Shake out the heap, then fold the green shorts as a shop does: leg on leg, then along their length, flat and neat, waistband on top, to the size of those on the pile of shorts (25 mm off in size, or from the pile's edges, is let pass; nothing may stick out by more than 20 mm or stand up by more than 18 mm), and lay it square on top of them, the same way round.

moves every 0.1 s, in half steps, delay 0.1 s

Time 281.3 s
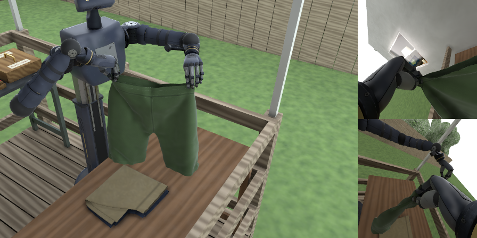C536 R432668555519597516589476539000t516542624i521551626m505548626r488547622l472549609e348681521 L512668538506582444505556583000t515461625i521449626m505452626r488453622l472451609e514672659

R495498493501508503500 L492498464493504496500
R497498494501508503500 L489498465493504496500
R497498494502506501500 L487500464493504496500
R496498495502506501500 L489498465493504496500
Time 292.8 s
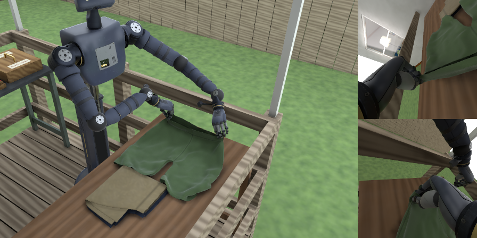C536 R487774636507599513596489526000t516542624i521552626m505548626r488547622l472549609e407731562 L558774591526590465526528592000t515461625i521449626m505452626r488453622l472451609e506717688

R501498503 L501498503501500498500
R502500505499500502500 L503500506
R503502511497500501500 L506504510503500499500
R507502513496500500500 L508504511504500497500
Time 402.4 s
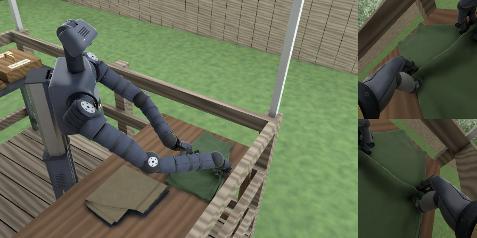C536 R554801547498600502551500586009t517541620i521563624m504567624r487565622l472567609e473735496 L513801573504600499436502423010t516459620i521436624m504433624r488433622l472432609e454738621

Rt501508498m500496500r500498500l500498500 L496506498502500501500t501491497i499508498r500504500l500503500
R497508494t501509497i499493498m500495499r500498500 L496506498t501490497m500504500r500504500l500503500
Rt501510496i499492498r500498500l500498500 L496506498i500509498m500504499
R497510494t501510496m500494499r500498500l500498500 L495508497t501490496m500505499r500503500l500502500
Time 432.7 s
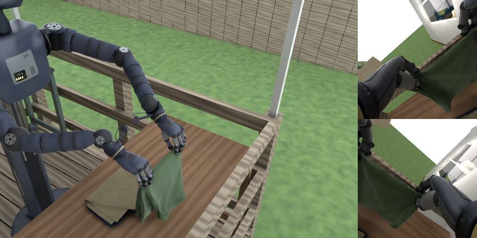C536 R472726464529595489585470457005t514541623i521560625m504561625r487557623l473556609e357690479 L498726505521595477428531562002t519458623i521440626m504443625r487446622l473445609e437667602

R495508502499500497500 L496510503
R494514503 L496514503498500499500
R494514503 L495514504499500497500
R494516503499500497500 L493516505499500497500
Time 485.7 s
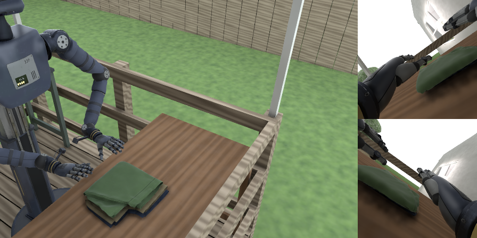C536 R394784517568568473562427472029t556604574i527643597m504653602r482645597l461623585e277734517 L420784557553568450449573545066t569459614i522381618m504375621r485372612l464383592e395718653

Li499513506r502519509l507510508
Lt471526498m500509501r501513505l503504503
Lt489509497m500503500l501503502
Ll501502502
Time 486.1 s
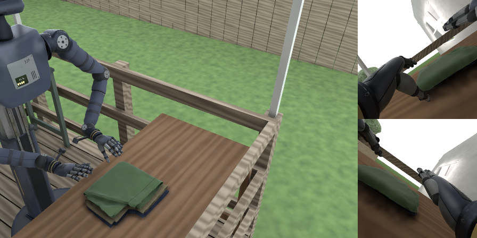C536 R394784517568568473562427472029t556604574i527643597m504653602r482645597l461623585e277734517 L420784557553568450449573545096t517512623i521393624m504393625r487392621l470393600e395718653

Rt502499500i500499501 Ll501501501
Rt517483510i498492509m500495505r501498502 Ll501501501
Rt522455528i497484516m500482514r502491509l501497503
Rt504427543i495469523m500468519r503482515l504493508
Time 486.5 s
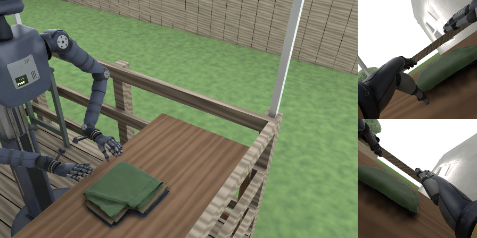C536 R394784517568568473562427472038t571588585i525636605m504647608r483642600l461622586e277734517 L420784557553568450449573545096t515512623i521394624m504393625r487393622l472395602e395718653

Rt462410541i496475517m500465516r504470519l508487513
Rt444428525i498479511m500474510r503477514l509487512
Rt452456507m500484504r502483508l506491507
Rt475478497i500495502r501490504l504495504
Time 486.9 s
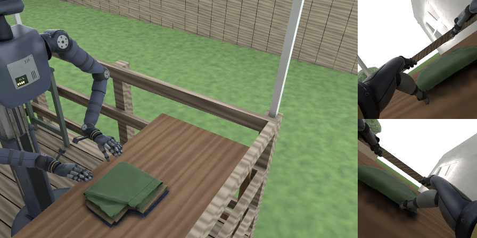C536 R394784517568568473562427472096t526498626i521607623m504610625r487613620l470608600e277734517 L420784557553568450449573545096t515512623i521394624m504393625r487393622l472395602e395718653

Rt489490497l502496503
hold
hold
hold
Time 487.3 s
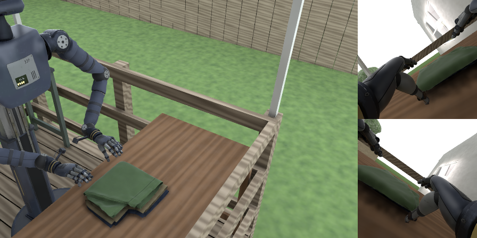C536 R394784517568568473562427472096t515488623i521606624m504607625r487607622l472604602e277734517 L420784557553568450449573545096t515512623i521394624m504393625r487393622l472395602e395718653

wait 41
R502500501t500502501i500497501m500497500r500498500l500499501 L503500499t500498501i500503501m500503500r500503500l500502501
R504502502500502500500t500505501i500495501m500495500r500496500l500497502 L505502498t500496502i500505502m500504500r500504500l500503502
R505506498t500508502i500494502m500499500r500496500 L508506497t500493502i500506502m500501500r500504500l500503502
R507510495t500513503i500494502m500499501r500495500l500496502 L509510496t500488503i500508502m500501501r500505500l500504502
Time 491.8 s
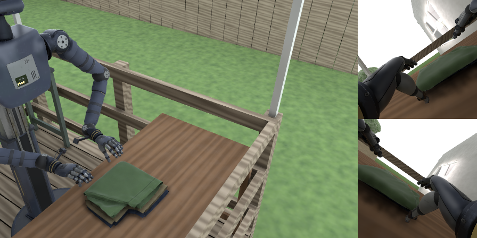C536 R395785517568568472562427471096t515492624i521602625m504603625r487603622l472602604e278735517 L421785557553568450449573545096t515508624i521398625m504396625r487397622l472398604e396718652

R510512494t500502501i500499500m500499500 L508512493t500498501i500502500m500501500
R513514493t500504501i500496500m500496500r500495500l500497502 L509514491500498500500t500495501i500501500m500503500r500504500l500503501
R511516492t500496499i500502499m500498500r500498500l500501500 L513516493t500504498i500499499m500502499l500499500
R511514492t500499499i500499499m500495500r500496500l500499501 L514516491t500500499i500503500m500504500r500505500l500502501
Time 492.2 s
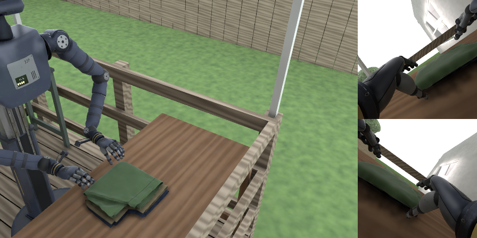C536 R397789515568568472562427471085t515498626i521594627m504601625r487598622l472599605e282736516 L423789555553568450448573545087t515502626i521401626m504398625r487402622l472401605e395720649

R514512491t500499499i500499498m500495500r500496500l500497501 L514514491t500500499m500505500l500503502
R514512491t500502499i500498498r500496500 L514510491t500497499i500504499m500505500r500505500l501506503
R514510491t500503500i500498498m500495500r500496500l500496502 L514508491t500496500i500503500m500505500l500501500
R513510493t500503500i500501499m500495500r500496500l500498501 L511508492t500496500i500503500m500505500r500504500l500503501
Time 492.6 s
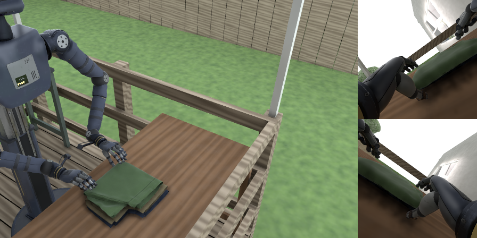C536 R400792513568568472562427472080t515498625i521592626m504596625r487594622l473592608e286736515 L426792553553568450448573544080t515500624i521406625m504404625r488407622l472406607e395722646

R511506492t500504500i500497500m500495500r500496500 L511508492t500495500i500504500m500505500r500503500l500503501
R511504492i500496500m500495500r500496500l500498501 L511504492t500495500m500505500r500504500l500503501
R511502492t500503500m500496500 L513502493i500504500m500505500
R511500492t499504500i500497500m500496500r500497500l500497501 L510500494t500495500m500502500r500503500l499500500
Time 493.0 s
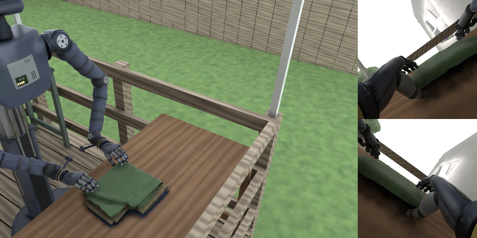C536 R403793512568568472562427472071t516502625i521588626m504589625r487589622l472591609e289737514 L429793552553568450448573545070t515495624i521410625m504410625r488411622l473412610e396722644

R507500495 L507500495t500487500i500506500m500503500l499499500
R505500496t500503500i500497500m500497500r500498500l500498500 L506500497t500499500i500501500m500501500r500504500l500501499
R504500497t500503500 L504500497t500494500i500504500m500504500r500506500l500503499
R503500499t500501500i500500499m500499500 L503500499t500504500i500501500m500502500r500501500l500499499
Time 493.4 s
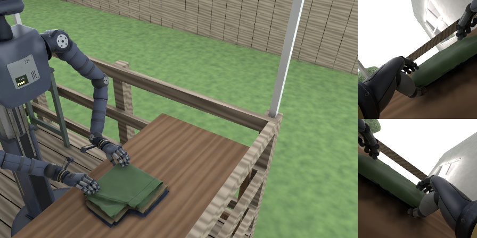C536 R404794511568568472562427471065t515506625i521586626m504586625r488587622l473588609e290737513 L430794551553568450448573544061t515489625i521414626m504413625r488415622l473415609e396723643

Rt500509500i500496500m500497500 Li500501500
Rt500501500i500499500m500499500 Ll500497500
Rt501510499i500494500m500497499
Rt500497500i500502500m500501500
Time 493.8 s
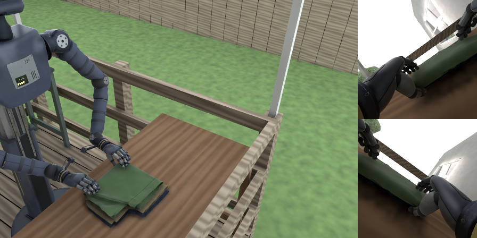C536 R405794511568568472562427471054t515513624i521582625m504583625r488586622l472588609e291737513 L431794551553568450448573545062t515491625i521415626m504414625r488415622l472412609e396723642

Rt500499500i500499500m499500500r500496500l500497500 Lt500498500i500502500m500503500r500502500l500503500
R500496500t500497500i500501500m500499500r500497500 L497496501500502500500t500494500m500502500r500505500l500506500
R497494501502500501500t500503500i500497500m500496500r500497500l500496500 L496494500t500497500i500503500m500503500r500503500l500503500
R497494501t500505500m500499500r500494500l500495500 L496492500t500496500r500505500l500504500
R497492501t500503500i500497500m500497500r500497500l500496500 L496492503t500490499i500506500m500504500r500505500l500504500
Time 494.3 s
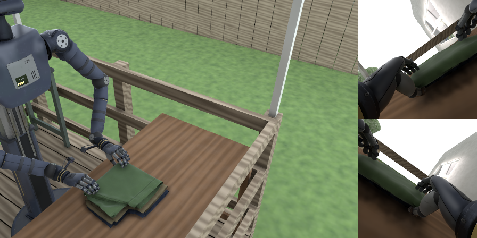C536 R404793511568568473562427471054t515513625i521581625m504581625r488582622l472583609e290737513 L430793551553568449449573545055t515487625i521418626m504417625r488419622l472417609e396722643

R496492503t500503500i500498500m500499500r500494500l500495500 L498494504t500501500i500501500m500502500r500504500
R495494502t500509499i500494500m500496500r500495500l500496500 L496494503t500494499i500504499m500503499r500504500l500504500
R496494503t500504500i500496500m500495500r500497500l500498500 L496492503t500499500i500504500m500503500r500502500l500502500
R496492503t500504500i500495500m500495500r500496500l500497500 L496492503i500502500m500501500r500503500l500502500
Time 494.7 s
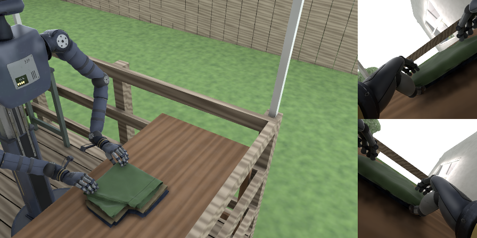C536 R404792511568569473562427471043t515519624i521576625m504578625r488576622l472578609e289737514 L429792551553568450449573545045t515482624i521423625m504421625r488424622l472422609e396722644

R497492501t500501500i500497500m500495500 L497492501t500491499i500505500m500503500r500503500l500502500
R498494499t500503500m500499500r500495500l500495500 Lt500496500i500505500m500505500r500505500l500505500
R500494500t500511498i500494499m500498499r500496500l500496500 L500494500t500497500i500505500
R500494500t500504500i500495500m500495500r500496500l500495500 L500494500t500498501i500505500m500505500r500505500l500505500
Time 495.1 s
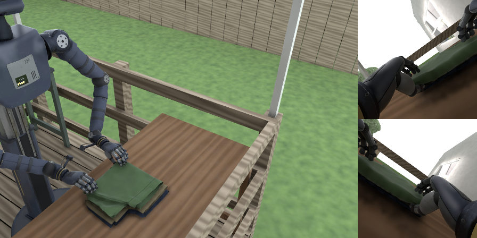C536 R403791511568568473562427471036t515522624i521572625m504574625r488571622l472573609e288737514 L429791552553568450449573545036t515477624i521428625m504425625r488429622l472426609e396722645

R500494500t500503500i500496500m500496500 L501494498i500504500m500505500
R501496498m500496501 Lt500497500m500505500
Rt500504500i500498500m500499500r500496500l500496500 Lm500501500r500503500l500503500
Rt501513497i500493498m500498499r500496500 Lt500492498i500504499m500501499r500504500l500505500
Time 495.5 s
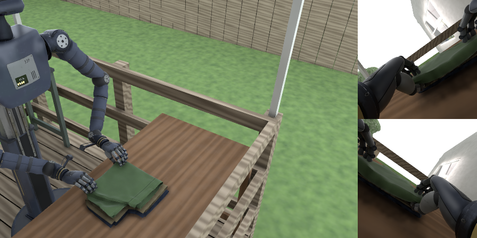C536 R403791511568568473562427471028t515526624i521568625m504569625r488568622l472570609e288737514 L429791551553568450449573545029t515475624i521432625m504431625r488432622l472430609e397721645

Rt502521494i500489497m500495498r500496500l500496500 Lt500497500i500503500m500503500r500502500l500502500
R502496501t502520493i500489497m500494498r500497500 L502496501t500496499i500502500m500501500r500503500l500503500
Rm500495499r500497500l500497500 Lt501490498i500505499m500503500
Rt500509497i499493498m500497500r500497500 Lt502480494i500510497m500506499r500503500l500503500
